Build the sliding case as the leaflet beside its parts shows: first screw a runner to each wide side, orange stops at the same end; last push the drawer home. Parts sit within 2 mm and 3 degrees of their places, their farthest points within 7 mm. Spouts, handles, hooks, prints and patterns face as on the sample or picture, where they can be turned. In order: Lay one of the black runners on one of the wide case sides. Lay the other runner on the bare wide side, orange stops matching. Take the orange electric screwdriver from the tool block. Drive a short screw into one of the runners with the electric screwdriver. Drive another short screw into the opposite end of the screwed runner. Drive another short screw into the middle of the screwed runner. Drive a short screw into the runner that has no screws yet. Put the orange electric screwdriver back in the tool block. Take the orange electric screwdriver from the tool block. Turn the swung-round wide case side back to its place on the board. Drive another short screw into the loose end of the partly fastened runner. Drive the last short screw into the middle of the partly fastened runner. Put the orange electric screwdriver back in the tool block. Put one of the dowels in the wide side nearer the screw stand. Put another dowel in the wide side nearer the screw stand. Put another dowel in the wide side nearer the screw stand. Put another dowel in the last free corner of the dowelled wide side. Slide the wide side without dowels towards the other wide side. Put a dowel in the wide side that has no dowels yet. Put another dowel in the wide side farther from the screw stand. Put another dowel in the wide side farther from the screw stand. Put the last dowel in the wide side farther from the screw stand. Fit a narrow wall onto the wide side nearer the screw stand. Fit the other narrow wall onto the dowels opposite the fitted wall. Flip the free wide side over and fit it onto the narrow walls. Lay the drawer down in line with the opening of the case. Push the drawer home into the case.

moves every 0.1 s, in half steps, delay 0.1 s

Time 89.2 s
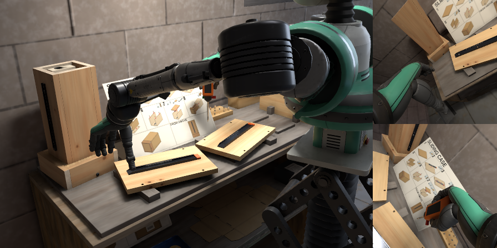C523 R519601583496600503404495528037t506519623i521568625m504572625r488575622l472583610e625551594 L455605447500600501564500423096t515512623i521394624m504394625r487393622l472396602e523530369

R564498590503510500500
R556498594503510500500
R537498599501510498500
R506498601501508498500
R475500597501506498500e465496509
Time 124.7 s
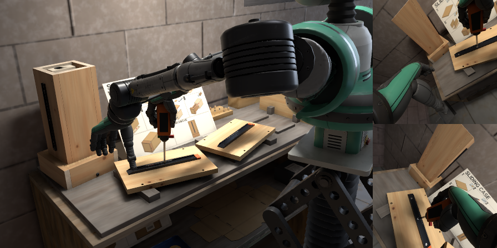C523 R477610508494600502410494544033t495518622i521562624m505570625r488576621l472582610e560560559 L455604447500600501564500423096t515512623i521394624m504394625r487393622l472396602e523530369

hold
R499516502
R499504502t522539490i500489496m499490497r500496500
R499490502t520535492i500490497m499491498r500497500
R500478500t517532493i499490497m499491498
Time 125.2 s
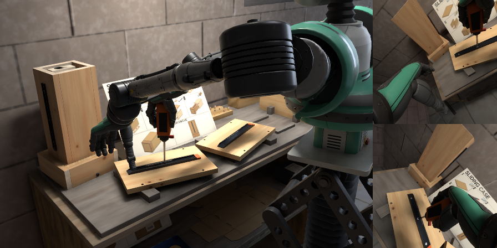C523 R477609508495600502410494544034t498518622i521563624m505570625r488576621l472582610e560560560 L455604447500600501564500423096t515512623i521394624m504394625r487393622l472396602e523530369

R501468498t513530494
R502466497t507528494i499487496m500491497
R501478498t502526494
Rt500525494
Rt500524494i499486496l500501500
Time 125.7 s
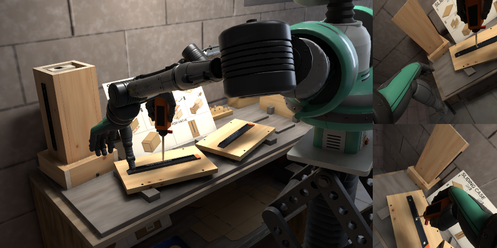C523 R477604508494600501411495546036t505518624i521568625m504571626r487575621l472581610e560558560 L455604447500600501564500423096t515512623i521394624m504394625r487393622l472396602e523530369

R500498500i499487496
Ri499488496r501498500 B500499499
Rt503524495m500492497 B498493496
Ri500489497 B495483490
Rt504523495 B492470482
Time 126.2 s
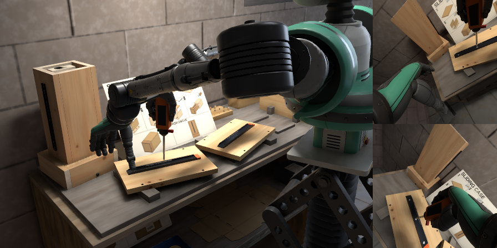C523 R478604509495600501411495546036t502518623i521566625m504571626r488575622l472582610e561558561 L455605449501600501564500423096t515512623i521394624m504394625r487393622l472396602e523530369

B489460476
B487454473
B486453472
B488456474
B490463478
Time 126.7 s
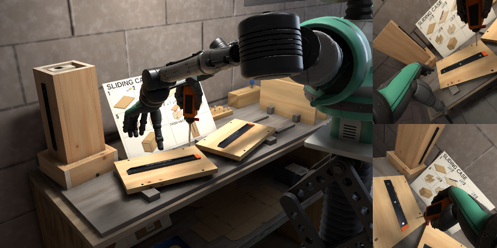C523 R501603535494600501416495554036t502518623i522566625m504571626r488575622l472582610e585558576 L473604477500600500556500417096t515512623i521394624m504394625r487393622l472396602e532530389

B493474484
B496486491
hold
hold
hold
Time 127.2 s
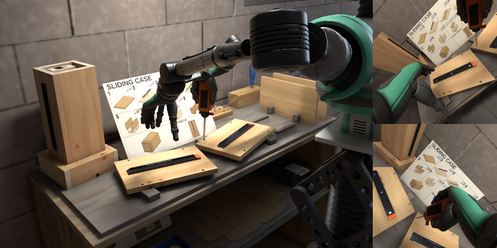C523 R511603545494600501418495557036t502518623i522566625m504571626r488575622l472582610e600558584 L480604488500600500553500415096t515512623i521394624m504394625r487393622l472396602e537530400

hold
hold
hold
hold
hold
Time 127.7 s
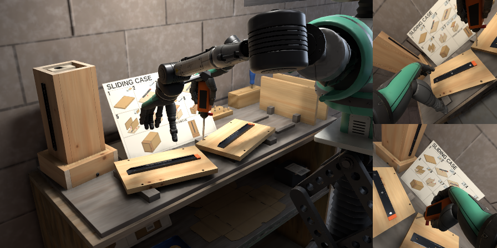C523 R511603544494600501418495557036t502518623i522566625m504571626r488575622l472582610e600558584 L480604487500600500553500415096t515512623i521394624m504394625r487393622l472396602e537530400

R499496502
R504490516500498500500
R514482536500494500500
R523484564503488499500
R528490588503484499500
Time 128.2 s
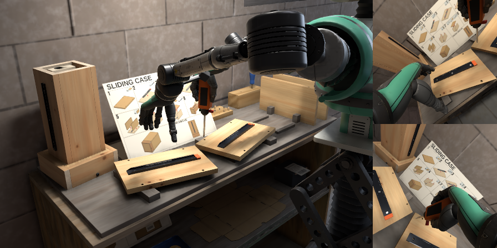C523 R512601549494600501417495555036t503518623i522566625m504571626r488575622l472582610e602557587 L480605487501600501553500415096t515512623i521394624m504394625r487393622l472396602e537530400

R533496602503482499500e572492560
R534498605503482499500
R533498607504482498500
R531498606504482498500
R526498607503482499500
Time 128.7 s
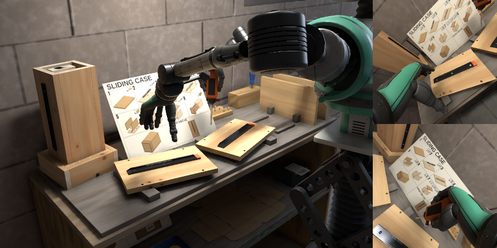C523 R520601576496600504409495541036t503518623i522566625m504571626r488575622l472582610e621556601 L480605487501600501553500415096t515512623i521394624m504394625r487393622l472396602e537530400

R523498608503484499500e558492524
R518498609503484499500
R512496611503484499500
R511498610503484499500
R511498610503484499500
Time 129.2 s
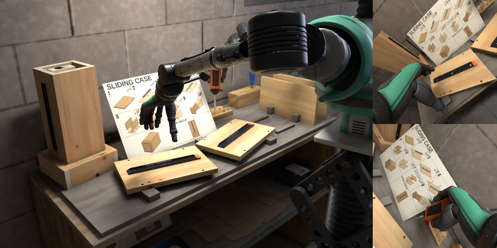C523 R525601605496600505404495526036t503518623i522566625m504571626r488575622l472582610e635556607 L480605487500600501553500415096t515512623i521394624m504394625r487393622l472396602e537530400

R508498611503484499500
R507498608504486498500
R507502601504486500500
R508508590504486500500
R507520568503490499500
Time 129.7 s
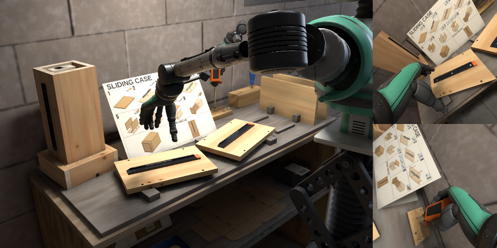C523 R528602633496600506401495513036t503518623i522566625m504571626r488575622l472582610e635557607 L480605487500600501553500415096t515512623i521394624m504394625r487393622l472396602e537530400

R504530546503494499500
R501534522e489508496
R501528505
R500514500
hold
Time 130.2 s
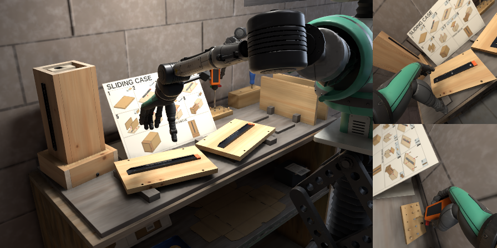C523 R528610641497600507400496509036t503518623i522566625m504571626r488575622l472582610e631560605 L480605487500600500553500415096t515512623i521394624m504394625r487393622l472396602e537530400

hold
hold
R503502499
R503508499502498501500i500490498m501492498r501499500
hold
hold
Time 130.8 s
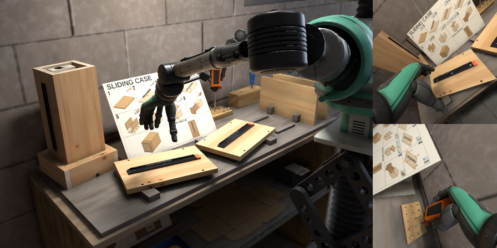C523 R529611641496600508400496508036t503518623i522566625m505571626r489576622l472582610e632561605 L480605487500600501553500415096t515512623i521394624m504394625r487393622l472396602e537530400

hold
R503498499
R502500501
hold
R500500500
hold
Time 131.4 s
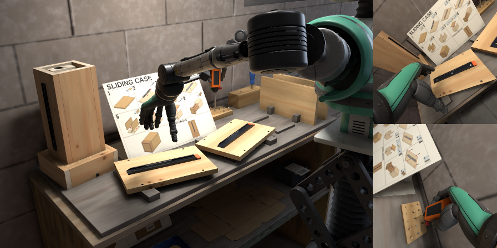C523 R529612641496600508400495508036t503518623i523566625m506571626r489576622l472582610e632561605 L480605487500600501553500415096t515512623i521394624m504394625r487393622l472396602e537530400

R501498498
hold
hold
hold
R500498500
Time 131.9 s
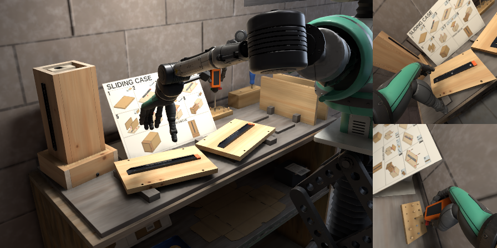C523 R529612641496600508400496508036t503518623i523566625m506571626r489576622l472582610e632561605 L480605487500600501553500415096t515512623i521394624m504394625r487393622l472396602e537530400

hold
R500498500
hold
hold
R500500500
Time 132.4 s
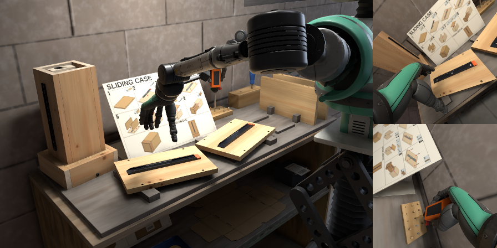C523 R529612641496600508400496508036t503518623i523566625m506571626r489576622l472582610e632561605 L480605487500600501553500415096t515512623i521394624m504394625r487393622l472396602e537530400

hold
R503502499
hold
R502496501
R500488500
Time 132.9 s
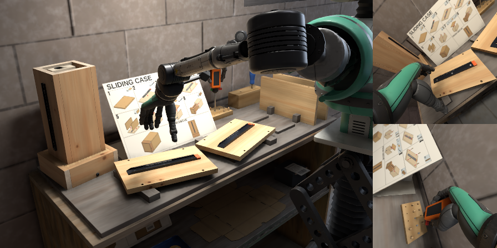C523 R529612641496600508400495508036t503518623i523566625m506571626r489576622l472582610e632562605 L480605487500600501553500415096t515512623i521394624m504394625r487393622l472396602e537530400

R498478499
R501472498
R501468498
R500470500
R500478500
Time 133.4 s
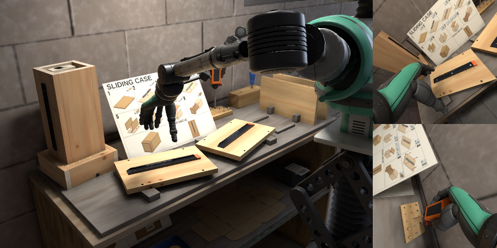C523 R529607641496600508400495508036t503518623i523566625m506571626r489576622l472582610e632560605 L480605487500600501553500415096t515512623i521394624m504394625r487393622l472396602e537530400

hold
hold
hold
R501484487
R502472469500498500500
R502474441500496500500
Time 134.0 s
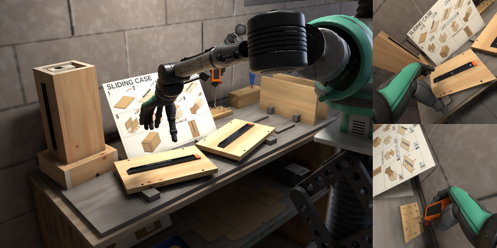C523 R529604641496600508400496508036t503518623i523566625m506571626r489576622l472582610e633559606 L480605487500600500553500415096t515512623i521394624m504394625r487393622l472396602e537530400

R503486414500494500500e529488510
R502494397500492500500
R504496394500492500500
R503498391498492499500
R503498391498490499500
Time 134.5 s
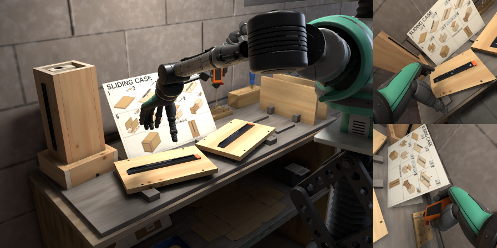C523 R529601619495600508400495503036t503518623i523566625m506571626r489576622l472582610e639557608 L480605487501600501553500415096t515512623i521394624m504394625r487393622l472396602e537530400

R503498391500490500500
R503498391500492500500
R503496391498492499500e488494497
R502496393498492499500e481492496
R502498393500492500500
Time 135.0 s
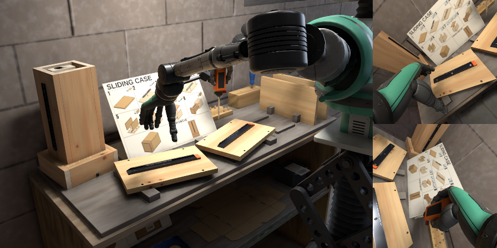C523 R529601593495600507400495496036t503518623i523566625m506571626r489576622l472582610e639557608 L480605487500600501553500415096t515512623i521394624m504394625r487393622l472396602e537530400

R502498393500492500500
R503496391500490500500
R502498393500492500500
R501498402500492500500
R503498411500492500500
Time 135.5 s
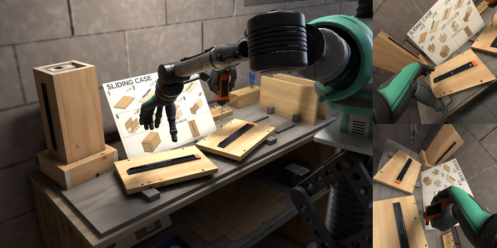C523 R530601562494600507401495488036t503518623i523566625m506571626r489576622l472582610e630557605 L480605487500600500553500415096t515512623i521394624m504394625r487393622l472396602e537530400

R503500426e463496484
R503502439500496500500e466496483
R501506459500496500500e478498490
R501510475e486506492
R502508489e493506496
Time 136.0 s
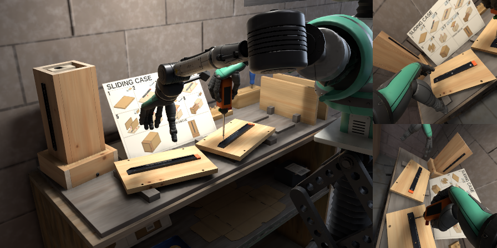C523 R530601544494600507402495483036t503518623i523566625m506571626r489576622l472582610e622557601 L480605487500600501553500415096t515512623i521394624m504394625r487393622l472396602e537530400

hold
hold
R500496500
R500498500
R500506500500508500500
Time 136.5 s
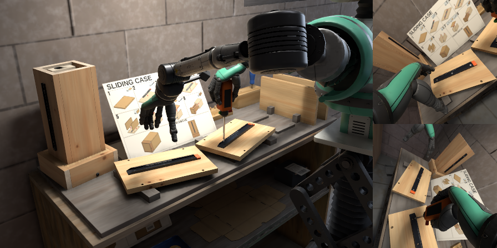C523 R530603543494600506402495483036t503518623i523566625m506571626r489576622l472582610e621558601 L480605487500600501553500415096t515512623i521394624m504394625r487393622l472396602e537530400

R499512502503514499500
R498510499502516501500
R497506501500514500500
R500506500500510500500
R500504500500506500500
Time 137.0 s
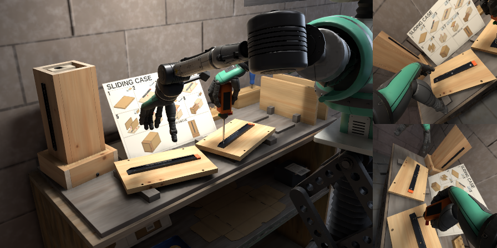C523 R529605543495600507400495494036t503518623i523566625m506571626r489576622l472582610e619559600 L480605487500600501553500415096t515512623i521394624m504394625r487393622l472396602e537530400

R501502498500504500500
hold
hold
hold
R500496500
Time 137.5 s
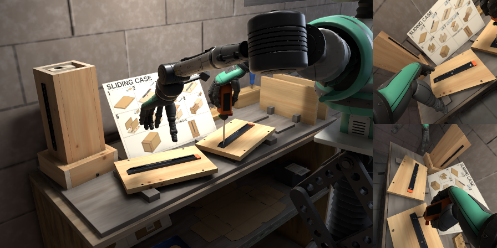C523 R529606543495600508400495496036t503518623i523566625m506571626r489576622l472582610e619560599 L480605487500600501553500415096t515512623i521394624m504394625r487393622l472396602e537530400

R500492500
R500492500
hold
hold
R502498501500498500500
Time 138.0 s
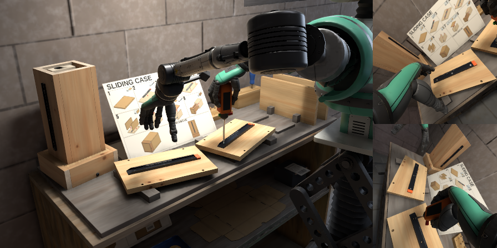C523 R529605543495600507400495496036t503518623i523566625m506571626r489576622l472582610e619559599 L480605487500600501553500415096t515512623i521394624m504394625r487393622l472396602e537530400

R502500501500496500500
R502502501
R500502500502502501500
R500502500502504501500
hold
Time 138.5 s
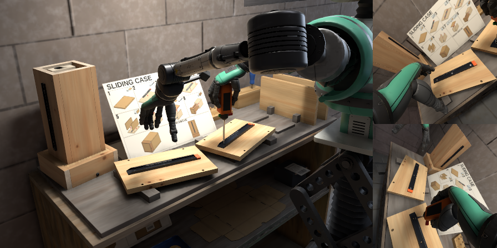C523 R529606543495600508400495496036t503518623i523566625m506571626r489576622l472582610e619560599 L480605487500600501553500415096t515512623i521394624m504394625r487393622l472396602e537530400

hold
R500496500
R500492500
hold
hold
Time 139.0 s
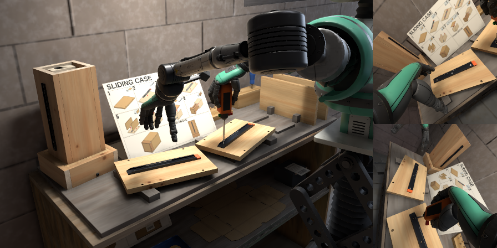C523 R529605543495600508400495496036t503518623i523566625m506571626r489576622l472582610e619560599 L480605487500600501553500415096t515512623i521394624m504394625r487393622l472396602e537530400

hold
R503498499500498500500
R503500499500496500500
R502502501500498500500
R500502500500502500500
R500502500
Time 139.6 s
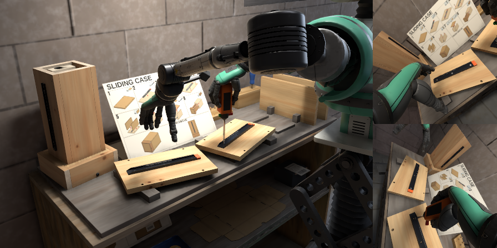C523 R530606543495600508400495495036t503518623i523566625m506571626r489576622l472582610e619560600 L480605487500600501553500415096t515512623i521394624m504394625r487393622l472396602e537530400

R501500498500502500500
hold
R500498500
hold
hold
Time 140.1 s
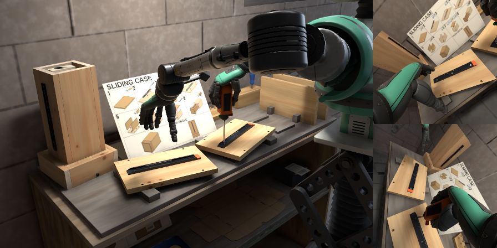C523 R530606543495600508400495496036t503518623i523566625m506571626r489576622l472582610e619560599 L480605487500600501553500415096t515512623i521394624m504394625r487393622l472396602e537530400

hold
R500500500500506500500
R498502499500514500500
R498502499500522500500
R497500498500530500500
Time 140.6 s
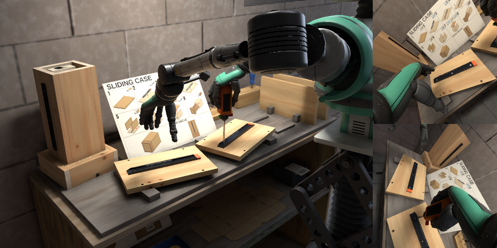C523 R529607543495600508400495501036t503518623i523566625m506571626r489576622l472582610e618561599 L480605487500600501553500415096t515512623i521394624m504394625r487393622l472396602e537530400

R496500500500536500500e473498482
R496500500500538500500
R496500502500536500500
R497500501501532498500
R497500501501528498500
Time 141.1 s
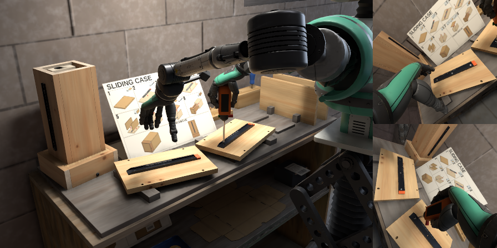C523 R528607543497600509405495531036t503518623i523566625m506571626r489576622l472582610e612561594 L480605487500600501553500415096t515512623i521394624m504394625r487393622l472396602e537530400

R498500503502522501500
hold
R498500503500504500500
hold
hold
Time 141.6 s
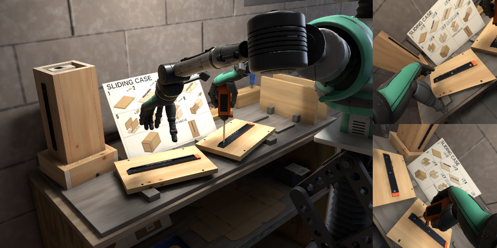C523 R528607544499600509411494545035t502518623i523566625m506571626r489576622l472582610e608562592 L480605487500600501553500415096t515512623i521394624m504394625r487393622l472396602e537530400

hold
R500502500t501534491i498486495m499490497r500497500
R502510501t503542486i498481493m499488496r500496499
R502516501t504543485i498481492m500487495l500499500
R502522501
